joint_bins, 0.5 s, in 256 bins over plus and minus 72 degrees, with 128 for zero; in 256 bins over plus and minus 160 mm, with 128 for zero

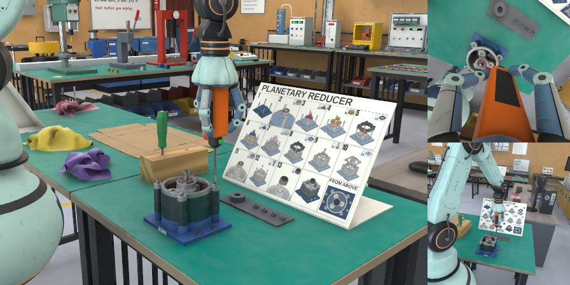R joints 23 18 114 2 44 69, 398 -169 227, 0 0 -100, -7 -100 0, 40, tips 0 -25 145, 28 12 146, -23 16 145. Torso joints 319. Base. Camera -205 -858 452, 63 73 -27, 75 -66 0

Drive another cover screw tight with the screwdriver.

127 124 127 127 134 119 45 128 128 128 126 128 126 128 128 128 128 128 128 128
